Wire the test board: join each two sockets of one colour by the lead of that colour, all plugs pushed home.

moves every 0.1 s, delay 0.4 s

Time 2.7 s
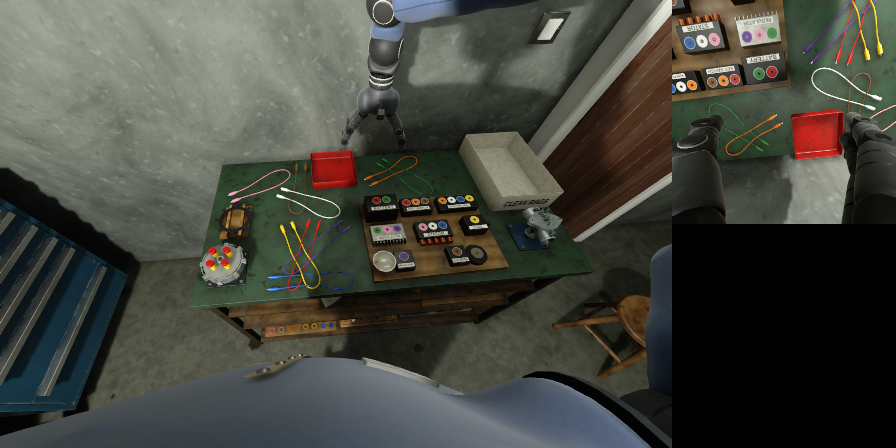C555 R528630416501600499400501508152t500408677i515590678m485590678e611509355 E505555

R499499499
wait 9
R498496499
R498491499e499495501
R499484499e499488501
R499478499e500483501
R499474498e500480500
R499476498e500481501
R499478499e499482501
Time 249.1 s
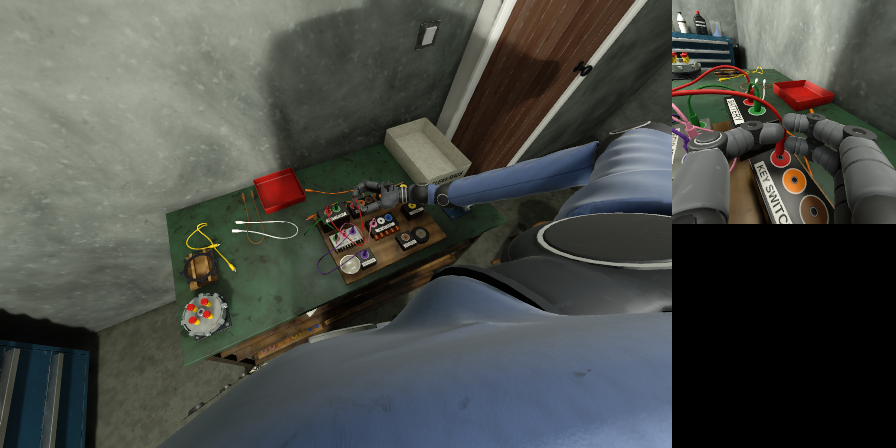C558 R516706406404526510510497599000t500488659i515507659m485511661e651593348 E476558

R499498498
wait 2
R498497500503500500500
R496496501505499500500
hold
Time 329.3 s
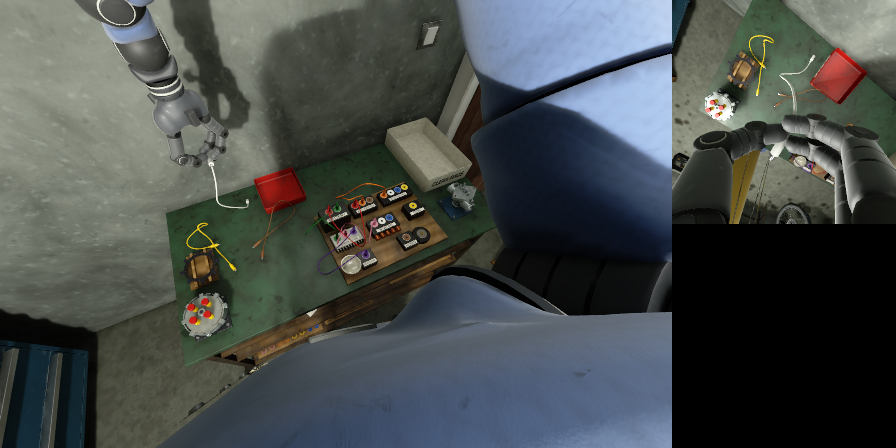C558 R419623370500600501556499583000t500493660i515507656m485513661e514479374 E476558

R506545460e476533507
R505547464e475536506
R505549468e475540506
R505552472e475544505
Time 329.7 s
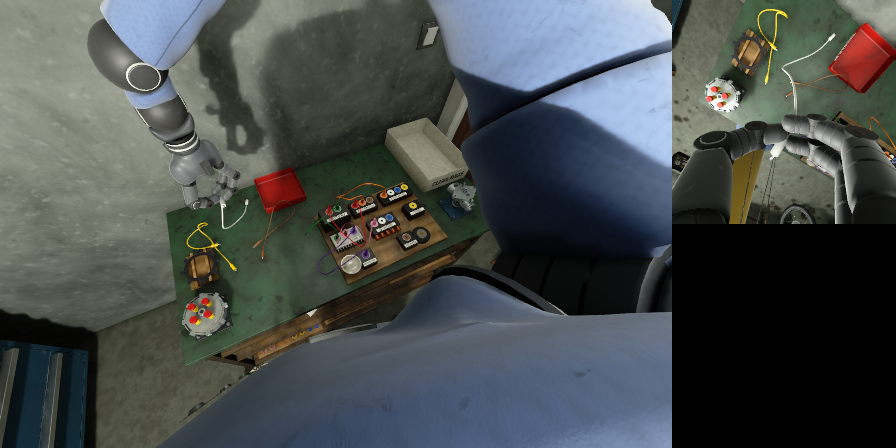C558 R424640351500600501556500583000t500493660i515507656m485513661e508488378 E476558

R504554477e476547504
R504556482e479550504
R503556486e483550504
R504557490e486551503
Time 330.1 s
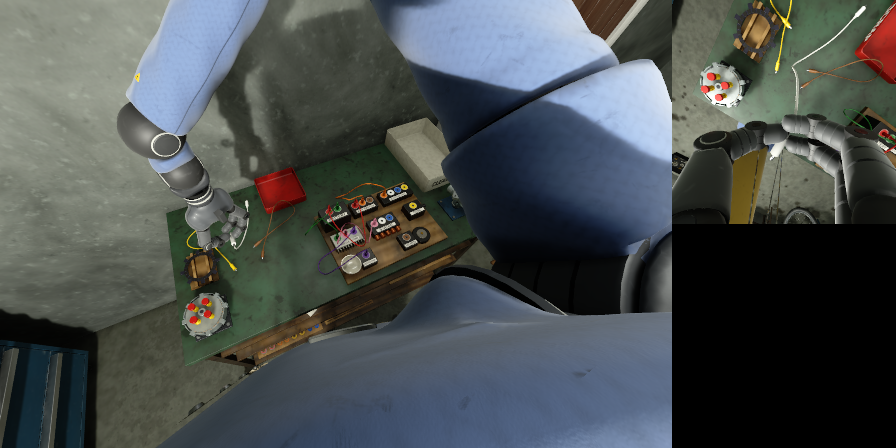C558 R427661335500600500556500583000t500493660i515507656m485513661e496504380 E476558

R503557492e487551501
R503558493e488552499
R503558494e490552498
R502552495
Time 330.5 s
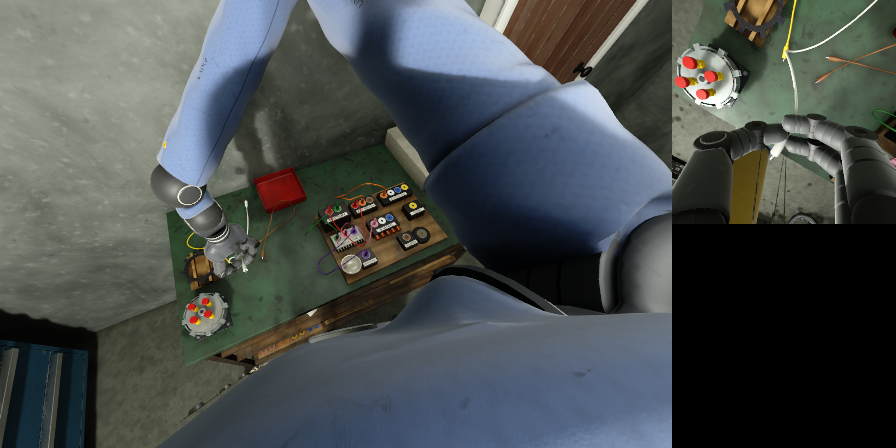C558 R429687327500600500556500583000t500493660i515507656m485513661e486525381 E476558

R501544497e510555504
R500534498e522556509
R501523500e521543507
R501511500e514525504
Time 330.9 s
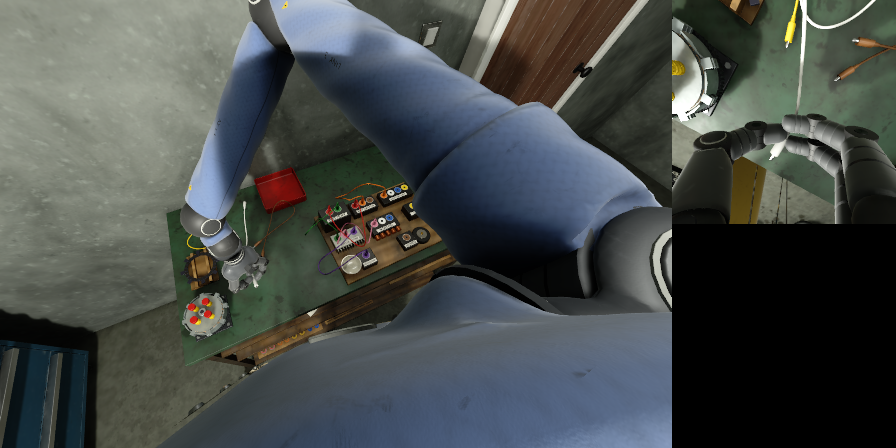C558 R430713325500600500556500583000t500493660i515507656m485513661e480548380 E476558

hold
hold
hold
hold
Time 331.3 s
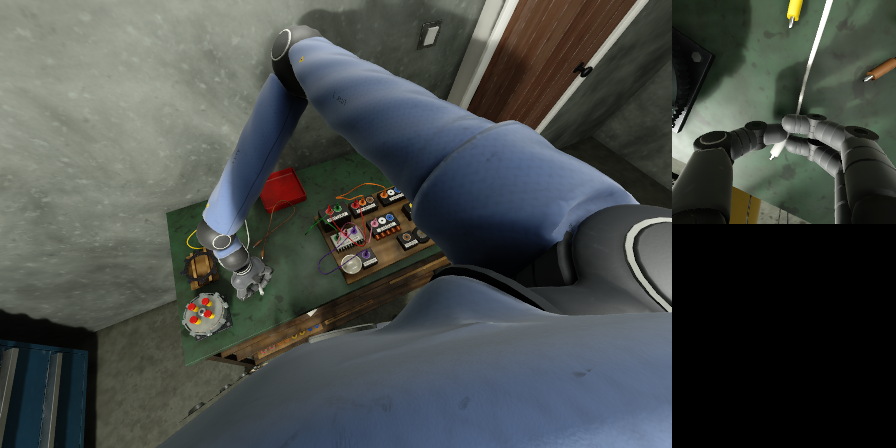C558 R431729324500600499556500583000t500493660i515507656m485513661e486569382 E476558

hold
hold
hold
Rt500506496m500491496
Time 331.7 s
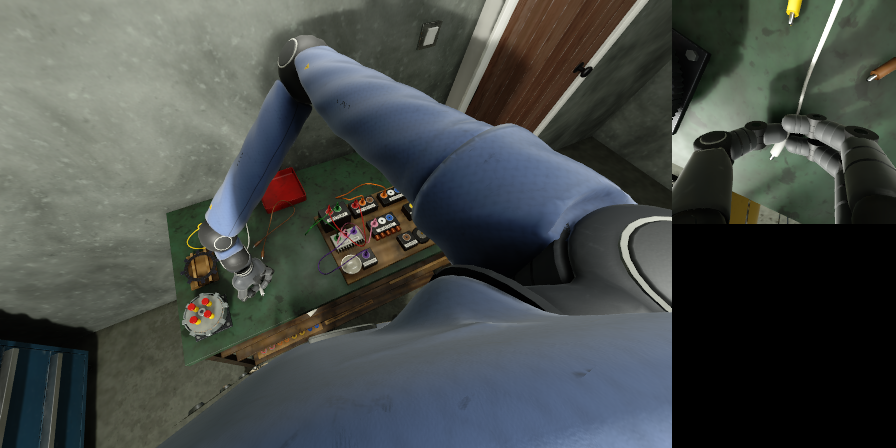C558 R431730324500600500556500583000t500493660i515507656m485513661e487571383 E476558

Rt500501500m500499500
Rt500499500i500501500m500501500
Rt500497500i500503500m500503500
Rt500496499i500505500m500505500
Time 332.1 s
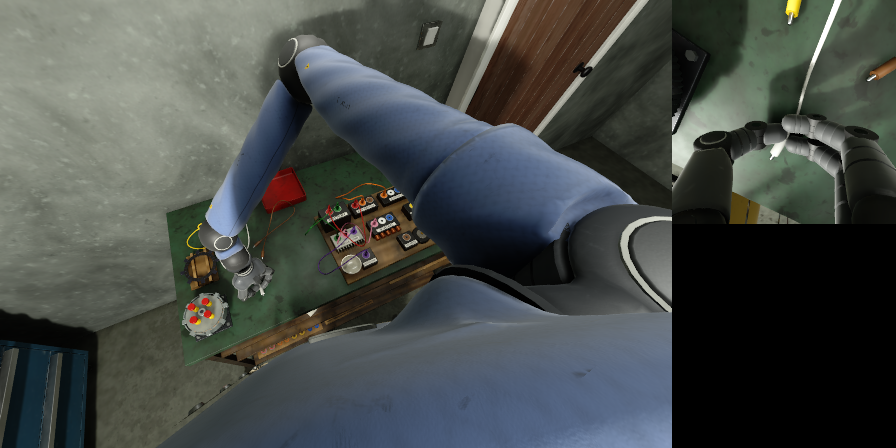C558 R431730324500600500556500583000t500493660i515507656m485513661e487571383 E476558

Rt500490499i500509501m500507499
Rt500487499i500513502m500510499
Ri500509503m500506499
Rm500502500
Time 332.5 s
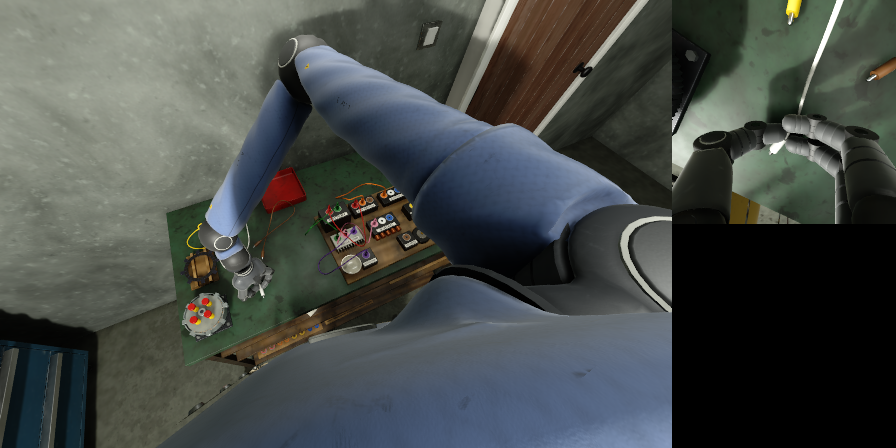C558 R431730324500600500556500583000t500492660i515507656m485513661e487571383 E476558

Ri500502502m500499500
hold
hold
hold
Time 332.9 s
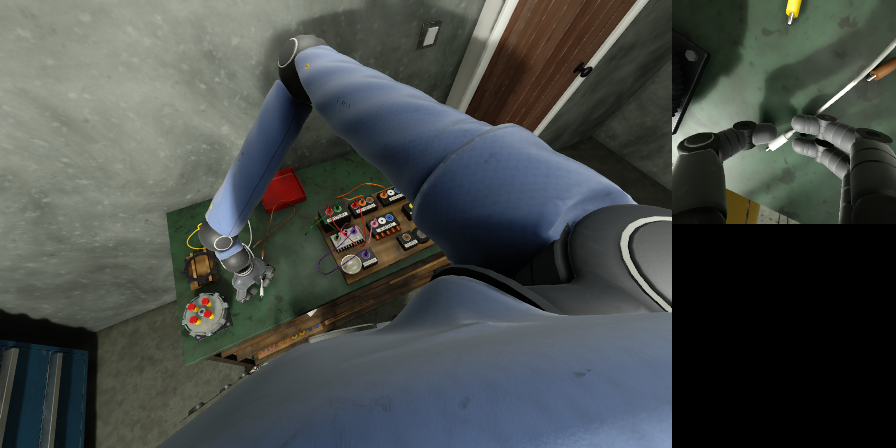C558 R431730324500600500556500583020t500479659i515519658m485523660e487571383 E476558

hold
R499497499e505504502
R499493499e510506504
R500486499e514505506
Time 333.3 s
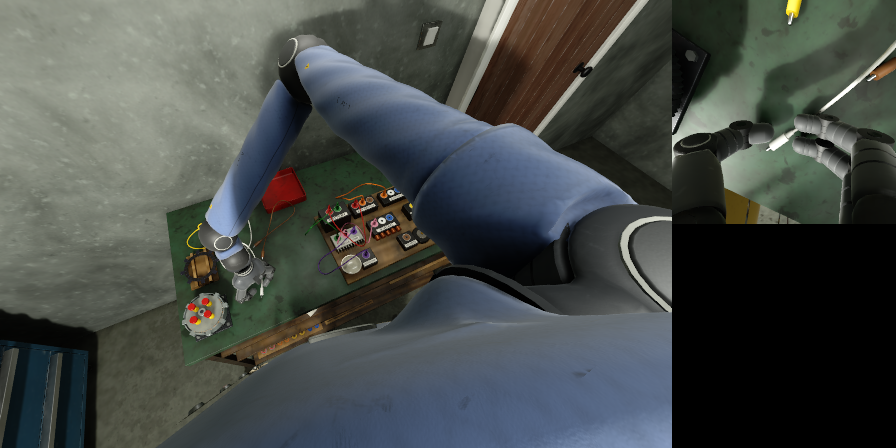C558 R431730324500600500556500583022t500477659i515521660m485522660e487571383 E476558

R500482499e510498505
R500487498e505496503
hold
hold
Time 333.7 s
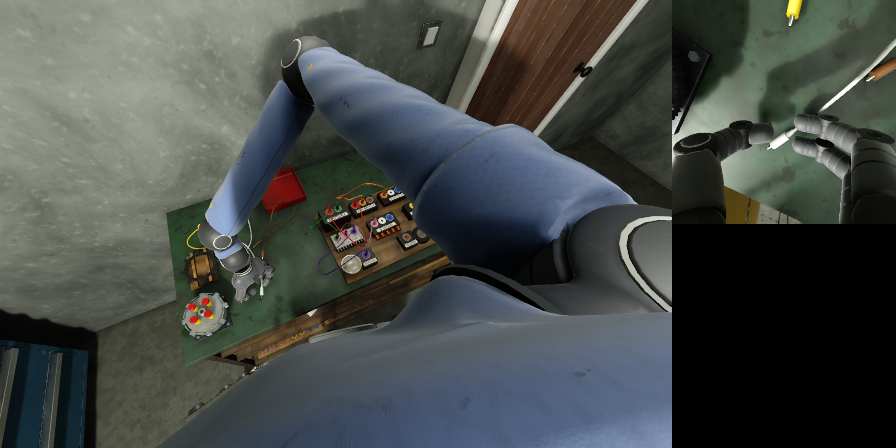C558 R431729324500600500556500583022t500477659i515521660m485522660e489572384 E476558

R499499499
hold
hold
hold
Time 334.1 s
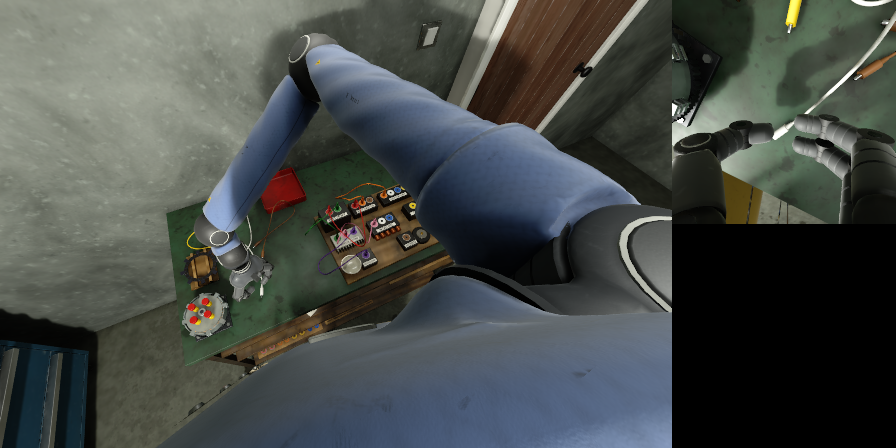C558 R431724324500600500556500583022t500477659i515521660m485522660e492571385 E476558

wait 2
R500491498500503500500
R501484497500508500500
R501486496500519499500
R501492496500530499500
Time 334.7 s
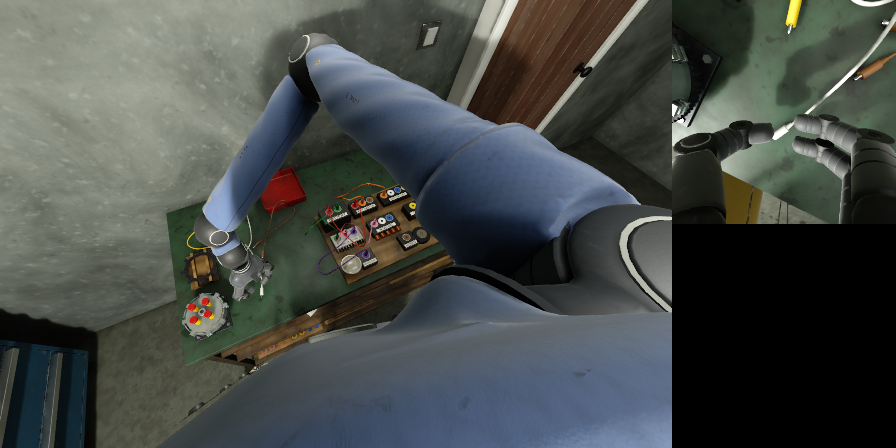C558 R431724324500600500556500583022t500477659i515521660m485522660e492571385 E476558

R501495496500535500500
R501495497500536500500
R501495497500534500500e509510502
R502495495500529500500
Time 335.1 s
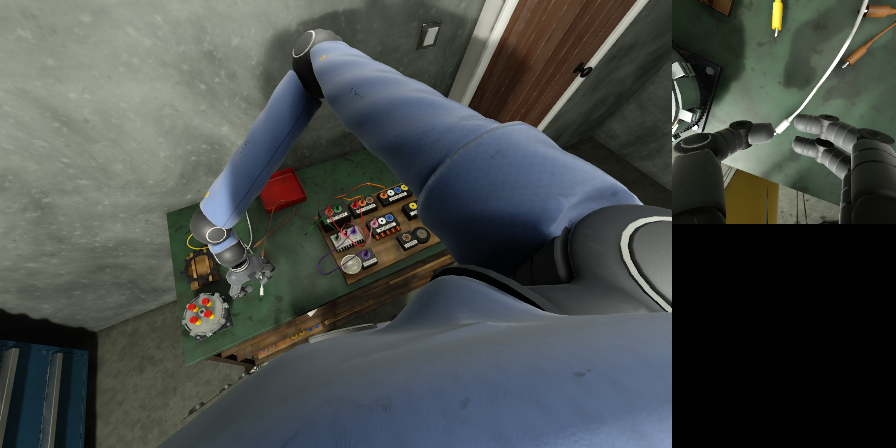C558 R431719323500600500572500569022t500477659i515521660m485522660e494570386 E476558

R504493490500517500500
R506491487501507499500
R504493491
hold
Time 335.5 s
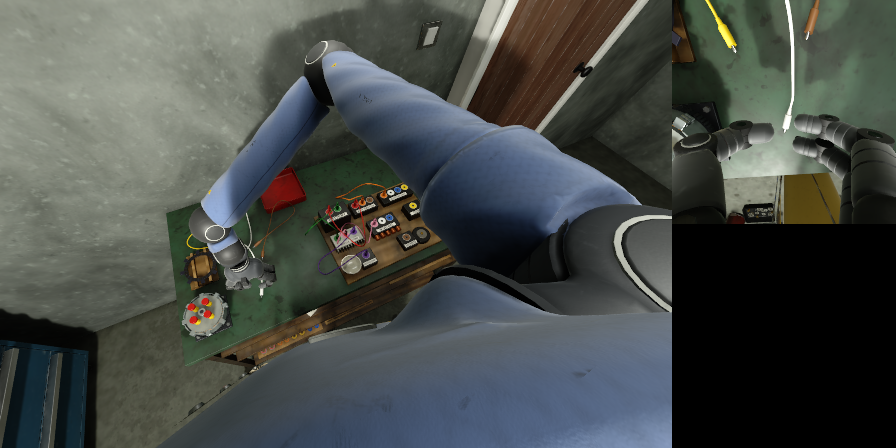C558 R432717322500600500597501523022t500477659i515521660m485522660e499575387 E476558

hold
hold
hold
hold
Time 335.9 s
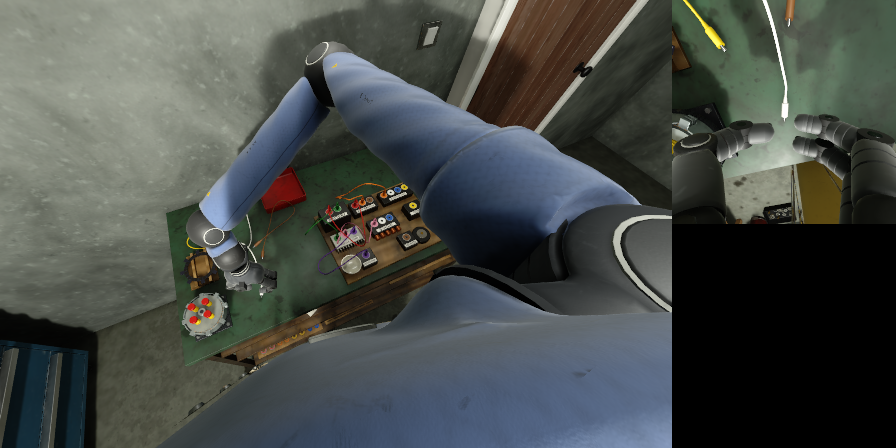C558 R434714319500600500599500511022t500477659i515521660m485522660e499576388 E476558

R499509505500499500500
R499519511
R500526512500499500500
R500530511
R499526507500499501500
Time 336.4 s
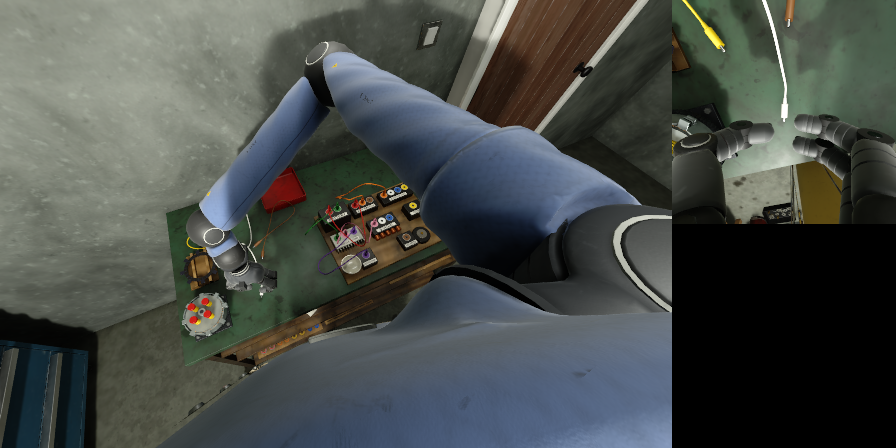C558 R434714319500600500599500512022t500477659i515521660m485522660e499576387 E476558

R499519501
R500513499
R500509498
hold
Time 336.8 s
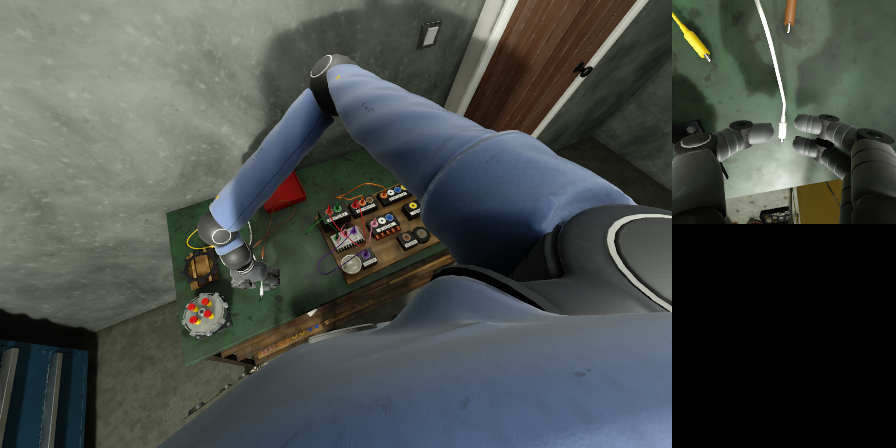C558 R434726325501600500599499513022t500477659i515521660m485522660e501582387 E476558

R500503498
hold
Ri500501501
hold
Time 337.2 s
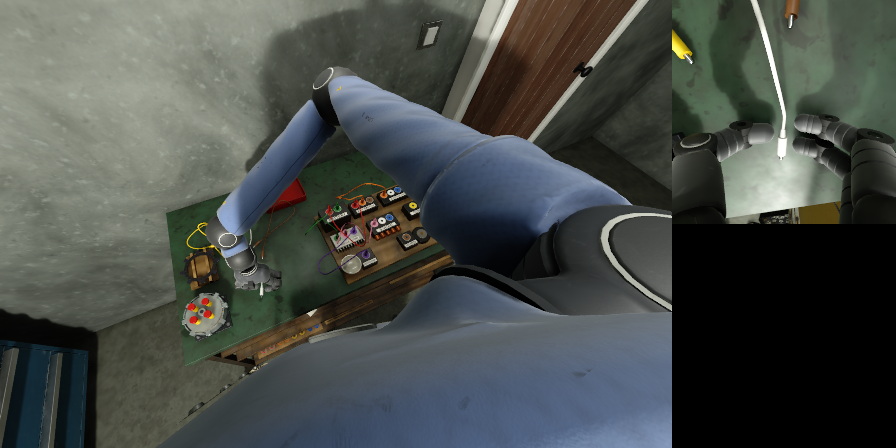C558 R433732325500600500599500514022t500477658i515521660m485522660e502587386 E476558

hold
R500501498
R500499497t500503500i500497501m500497501
R500501497t500504498i500498499m500497499
R499503497t500508496i500494497m500494497
R499503498t500511494i500491496m500491496
Rt500509496
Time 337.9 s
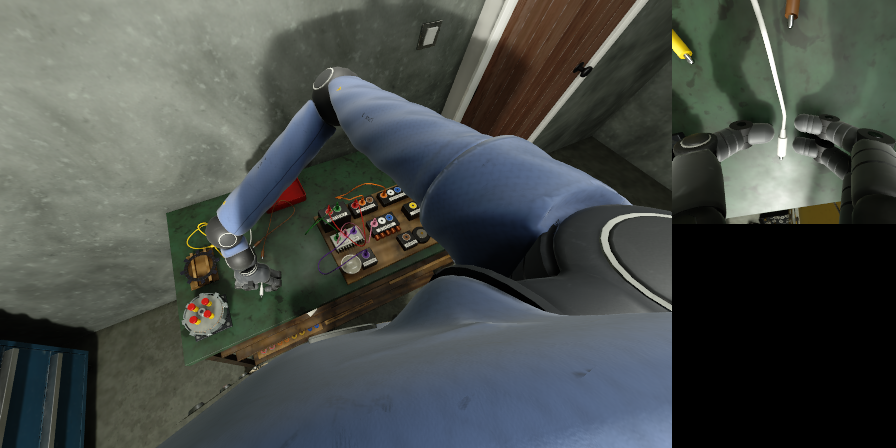C558 R433732325500600500599500514022t500477658i515521660m485522660e502587386 E476558

Rt500506498i500494499
Rt500505499i500496500m500495500
Rt500506498i500496500m500494500
Ri500495499
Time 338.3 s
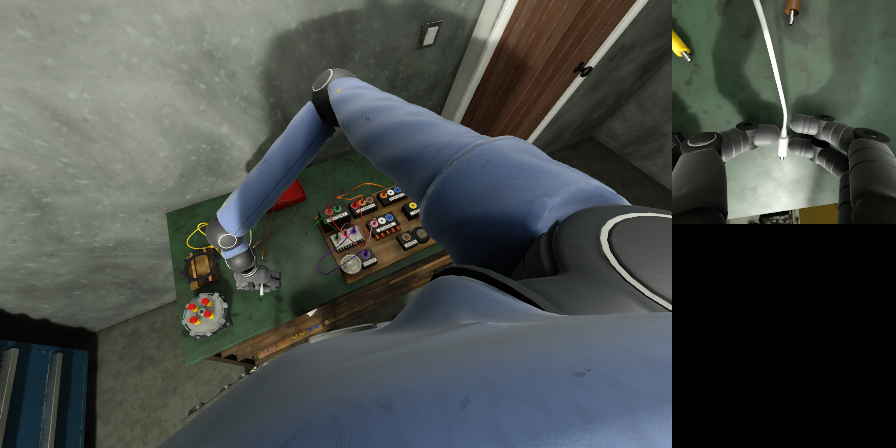C558 R433733325500600500599500514006t500486654i515514656m485515656e502588386 E476558

Rt500507497i500495499m500493499
Rt500508497i500494499
Rm500492498
Rt500508496
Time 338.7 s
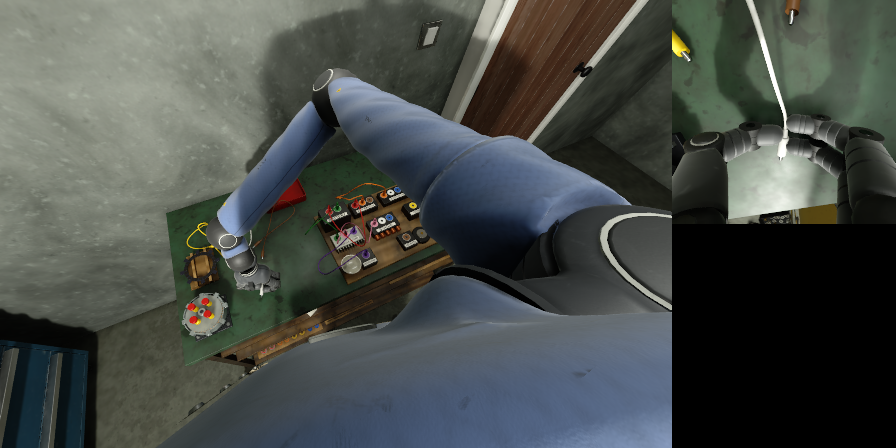C558 R433733325500600500599500514003t500488655i515512657m485514657e502588386 E476558

Rt500508496i500495498m500491498
hold
R500501499
R501499498
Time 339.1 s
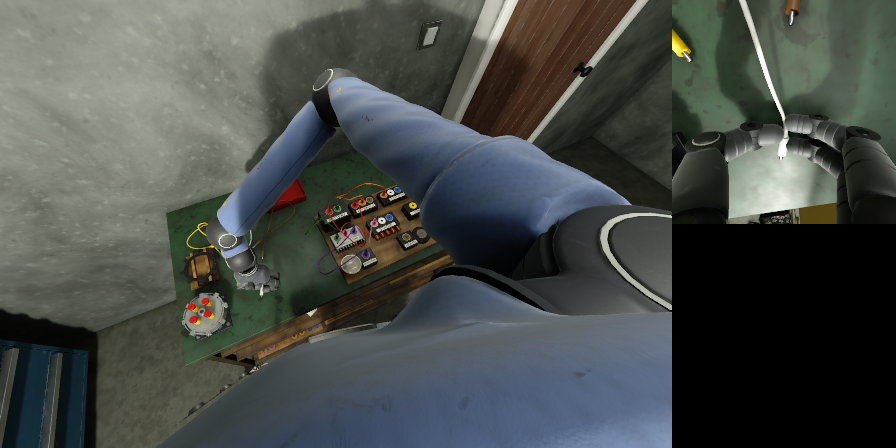C558 R433732325500600500599500514001t500489656i515510657m485514658e502588386 E476558

R501495498
R500492499t500510495i500494497m500490496
R500492499t500507497i500496499m500493498
R500495498t500504498i500499500m500495499
hold
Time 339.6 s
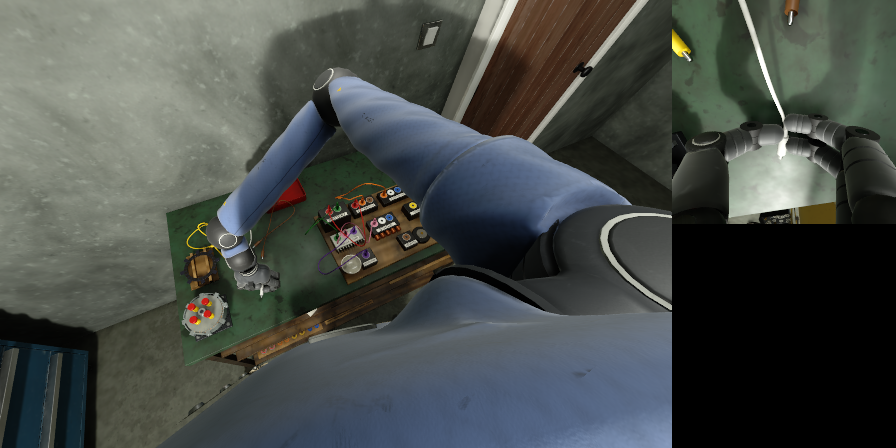C558 R434732325500600500599500514000t500488657i515509658m485513659e502587386 E476558

Rm500494498
Ri500498499
hold
R499491499e498492501
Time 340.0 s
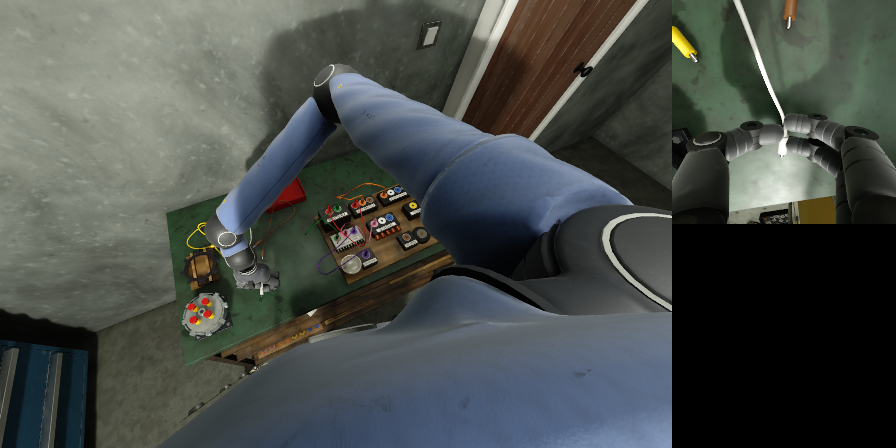C558 R434730325499600500599501514000t500488658i515509659m485513660e503586387 E476558

R499476499500502500500
R498460499500505500500
R497447500500509500500t500506497i500497499
R495440501499512500500t500507496i500496498m500493497
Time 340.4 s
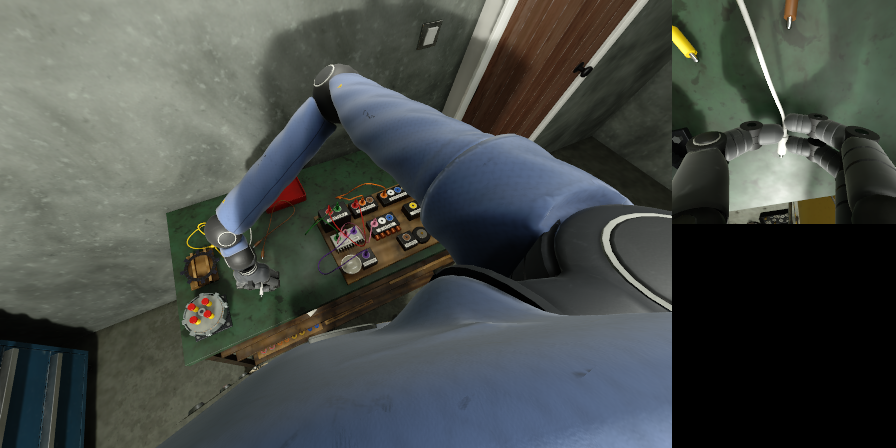C558 R434730325500600500599500514001t500488658i515509659m485513660e503586387 E476558

R494435502499514501500t500508495m500492496e509459509
R494435502499515501500t500509495i500495497m500491496e509457508
R493433503499516500500t500510494i500494497m500490495e510458507
R493433504498517500500t500511493i500493496m500489495e512458506
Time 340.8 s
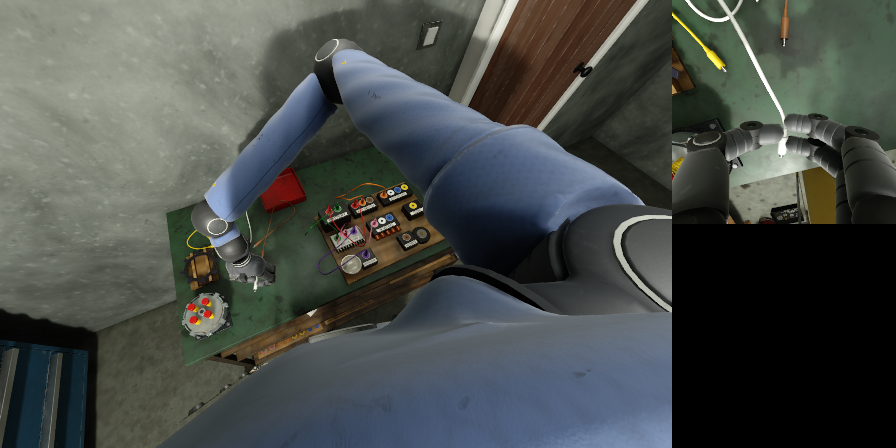C558 R433714325499600500600501506001t500488658i515509659m485513660e504575389 E476558

R493434504498518501500
R493433505498519501500t500511493
R492433506498520500500
R491432506498521500500m500489495e515460501
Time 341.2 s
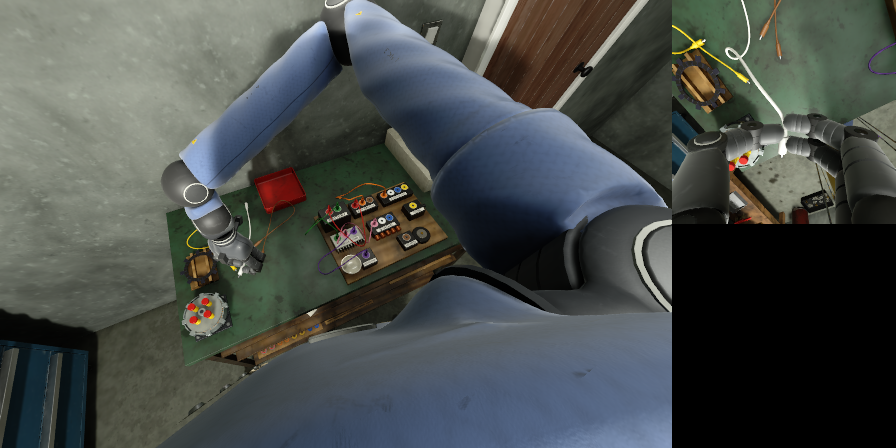C558 R430681327496600499598503480000t500489658i515508659m485513660e508557393 E476558

R491433506497521501500e517459499
R491432508497522501500e519459498
R492433508497523501500
R491432508497524501500
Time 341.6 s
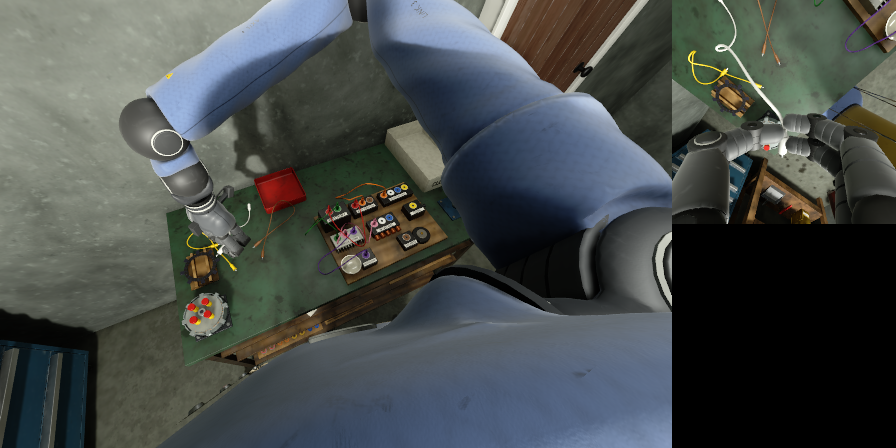C558 R428656329494600498589504456000t500489658i515508658m485513660e514538394 E476558

R491434509496524500500
R492436509496524500500e517469495
R494438511496524501500e518470494
R497446515496525501500e523469493
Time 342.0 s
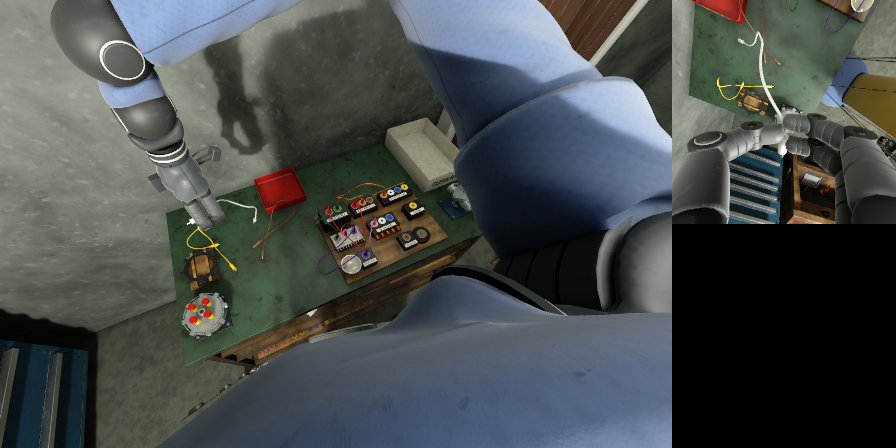C558 R425626333491600497569504428000t500489658i515508658m485513660e521520393 E476558

R502461521495525500500e528465491
R507475528495525500500e535466491
R511487534495525501500e537473492
R514496537495525501500e537486496
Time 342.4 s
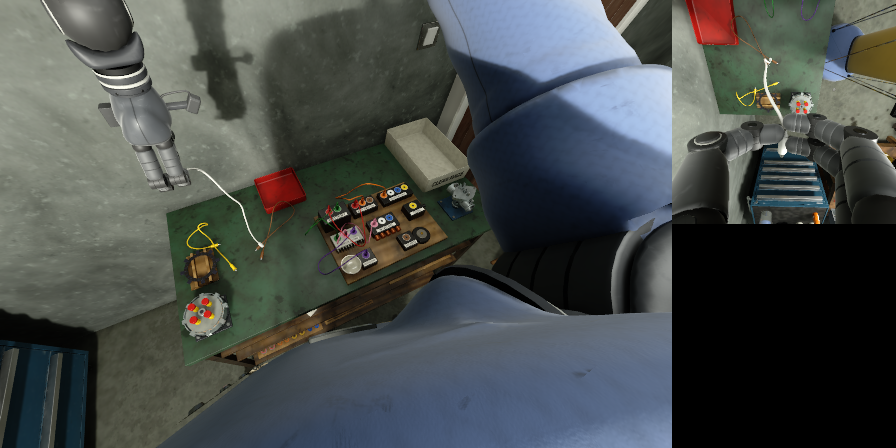C558 R422595339487599495534499406000t500489658i515508658m485513660e528506391 E476558

R517498539495526500500e536502503
R520499541495525500500e536514507
R523500546495525500500e539517507
R529501552495525500500e542510502
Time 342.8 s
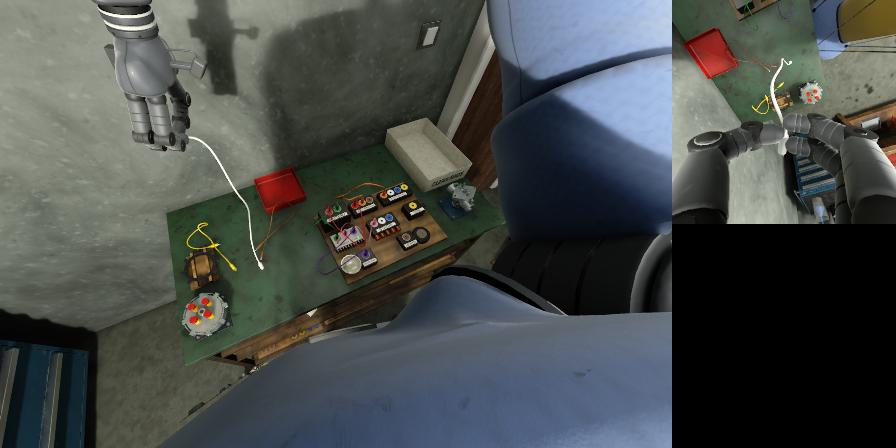C558 R424586351485599493500493400000t500489658i515508658m485513660e542491387 E476558

R534500557495525500500t500510494i500494497e545502497
R538499559494524500500i500495497m500490495e544504496
R539499560494524500500i500494497e540513499
R540500562495524499500i500495497m500490496e535516500
